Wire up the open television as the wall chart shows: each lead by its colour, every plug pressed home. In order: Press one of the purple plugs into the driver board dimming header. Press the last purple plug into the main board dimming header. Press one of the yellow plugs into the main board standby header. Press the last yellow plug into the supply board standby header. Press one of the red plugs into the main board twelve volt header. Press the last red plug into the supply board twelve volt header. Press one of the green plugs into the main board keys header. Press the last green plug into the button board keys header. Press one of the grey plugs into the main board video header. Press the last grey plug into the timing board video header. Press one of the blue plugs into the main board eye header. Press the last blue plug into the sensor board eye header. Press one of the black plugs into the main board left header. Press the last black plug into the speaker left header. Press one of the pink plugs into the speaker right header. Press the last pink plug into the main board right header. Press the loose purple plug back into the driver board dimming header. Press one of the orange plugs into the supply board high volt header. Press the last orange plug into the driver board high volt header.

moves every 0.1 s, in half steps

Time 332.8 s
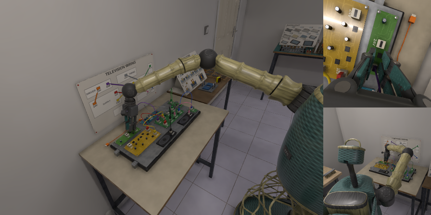C534 R442656440487598483420500560018e562577485

R485456485499500503500
R472452475496500502500
R459450468495502502500
R452446460493502505510
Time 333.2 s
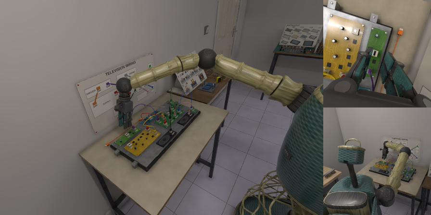C534 R435645434485597480420501560033e559575480

R444454461491500508500
R436468465488500512500
R431490473482502514500
R429506479478502519500
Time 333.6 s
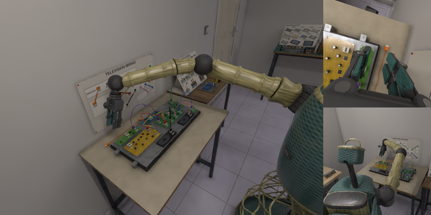C534 R421639427477592469420501561040e552580471

R428516481476500519500
R432518484478500519500
R443528486478500519500
R458540488478502519500
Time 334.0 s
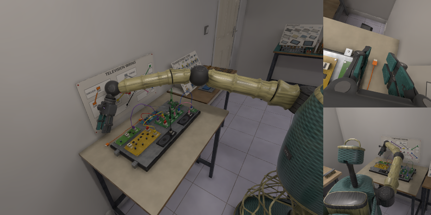C534 R408644423466582454420501560040e547593465

R473556494481502517500
R488566497483502516500
R497558499486500513500
R503542501489500509500
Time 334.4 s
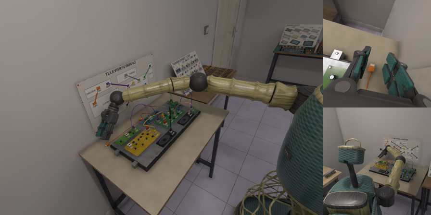C534 R405656422459573445420501560040e547605470

R502524499
hold
hold
hold
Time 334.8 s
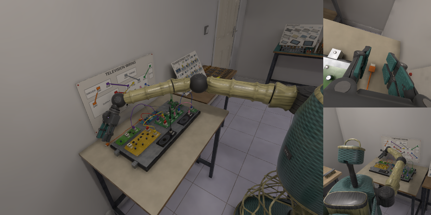C534 R405658422458571444420500560040e548608472

R503492501505504498504
R507480501512510493500e499456498
R512462501517518484500e498428486
R515454504523524479500
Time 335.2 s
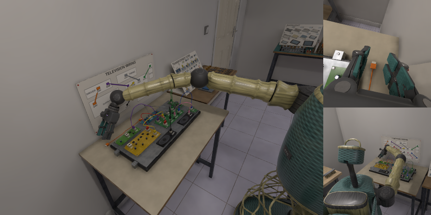C534 R407653423459579455427501568044e548599471

R516454506526526475500
R517460510524530474500
R518472512520536476500
R522482514516544476500
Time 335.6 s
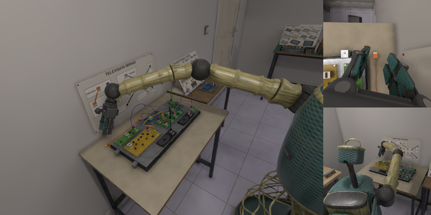C534 R410646425465590475443500582044e548584463

R526492519513554475500
R529496522512562473500
R533498525509566472500
R534498529507566471500
